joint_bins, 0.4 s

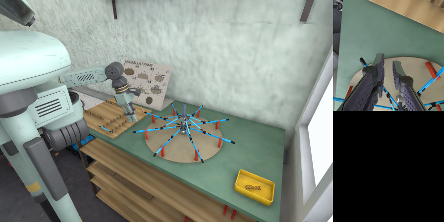R joints -82 93 70 138 71 87 10, 546 12 108, 10 -22 -97, 93 36 1, 14. Torso joints 598. Base. Camera 25 -530 562, 73 48 -50, 54 -84 -1

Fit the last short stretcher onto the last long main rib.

73 102 129 129 127 159 227 30 128 128 128 128
